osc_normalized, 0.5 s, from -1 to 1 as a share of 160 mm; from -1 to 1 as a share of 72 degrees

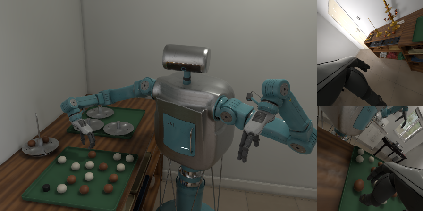R 430 -373 79, 0 0 -100, -2 100 0, 45, tips 15 17 124, 21 77 126, 4 77 125. L 358 440 345, 0 0 -100, -100 0 0, 96, tips 15 12 123, 21 -106 124, 4 -106 125. Base. Camera 1192 737 841, -71 -59 -38, -65 76 2

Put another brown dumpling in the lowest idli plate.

[-0.046, 0.035, -0.021, -0.002, -0.003, 0.043, 0.05, 0.000, 0.000, 0.000, 0.000, 0.000, 0.000, 0.000, 0.000, 0.000, 0.000, 0.000, 0.000, 0.000, 0.000, 0.000, -1.00, 0.000, 0.000, 0.000, 0.000, 0.000, 0.000, 0.000, 0.000, 0.000, 0.000, 0.000, 0.000]
